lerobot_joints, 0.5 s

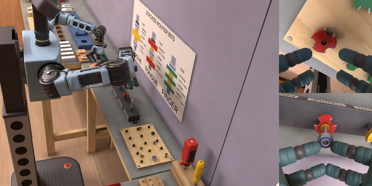R joints 108 22 -108 99 95 -70 -26, 482 -22 111, 19 6 -98, -21 98 2, 11, tips 19 -13 109, 19 14 109, -19 6 108, -19 -6 108. L joints 108 83 -121 110 -83 81 -22, 381 370 41, -13 -12 -98, 67 -74 0, 32, tips 19 24 109, 19 -25 109, -19 -24 109, -19 24 109. Torso joints 652. Base. Camera 6 -1347 1044, 31 76 -57, 94 -32 9
{"right_j1.pos": 107.8, "right_j2.pos": 21.6, "right_j3.pos": -108.5, "right_j4.pos": 98.9, "right_j5.pos": 94.8, "right_j6.pos": -70.1, "right_j7.pos": -26.1, "right_grip.pos": 10, "right_thumb_x.pos": 18.6, "right_thumb_y.pos": -13.5, "right_thumb_z.pos": 108.6, "right_index_x.pos": 18.6, "right_index_y.pos": 13.8, "right_index_z.pos": 109.0, "right_middle_x.pos": -18.6, "right_middle_y.pos": 5.8, "right_middle_z.pos": 107.7, "right_ring_x.pos": -18.6, "right_ring_y.pos": -5.8, "right_ring_z.pos": 107.8, "left_j1.pos": 108.4, "left_j2.pos": 82.8, "left_j3.pos": -120.6, "left_j4.pos": 110.5, "left_j5.pos": -82.9, "left_j6.pos": 81.2, "left_j7.pos": -22.2, "left_grip.pos": 29, "left_thumb_x.pos": 18.6, "left_thumb_y.pos": 24.1, "left_thumb_z.pos": 108.9, "left_index_x.pos": 18.6, "left_index_y.pos": -24.6, "left_index_z.pos": 109.4, "left_middle_x.pos": -18.6, "left_middle_y.pos": -23.8, "left_middle_z.pos": 109.1, "left_ring_x.pos": -18.6, "left_ring_y.pos": 23.8, "left_ring_z.pos": 109.1, "t1.pos": 652.0, "forward.pos": 0.0, "left.pos": 0.0, "turn_left.pos": 0.0}

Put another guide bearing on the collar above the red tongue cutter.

{"right_j1.pos": 107.1, "right_j2.pos": 19.4, "right_j3.pos": -110.6, "right_j4.pos": 98.0, "right_j5.pos": 92.6, "right_j6.pos": -71.9, "right_j7.pos": -1.1, "right_grip.pos": 0, "right_thumb_x.pos": 18.6, "right_thumb_y.pos": 0.5, "right_thumb_z.pos": 97.5, "right_index_x.pos": 18.6, "right_index_y.pos": -7.2, "right_index_z.pos": 90.0, "right_middle_x.pos": -18.6, "right_middle_y.pos": -11.3, "right_middle_z.pos": 91.6, "right_ring_x.pos": -18.6, "right_ring_y.pos": 10.5, "right_ring_z.pos": 91.7, "left_j1.pos": 108.4, "left_j2.pos": 82.5, "left_j3.pos": -120.6, "left_j4.pos": 110.1, "left_j5.pos": -82.7, "left_j6.pos": 81.2, "left_j7.pos": -22.3, "left_grip.pos": 29, "left_thumb_x.pos": 18.6, "left_thumb_y.pos": 24.2, "left_thumb_z.pos": 108.8, "left_index_x.pos": 18.6, "left_index_y.pos": -24.4, "left_index_z.pos": 109.3, "left_middle_x.pos": -18.6, "left_middle_y.pos": -24.0, "left_middle_z.pos": 109.2, "left_ring_x.pos": -18.6, "left_ring_y.pos": 24.0, "left_ring_z.pos": 109.2, "t1.pos": 651.4, "forward.pos": 0.0, "left.pos": 0.0, "turn_left.pos": 0.0}
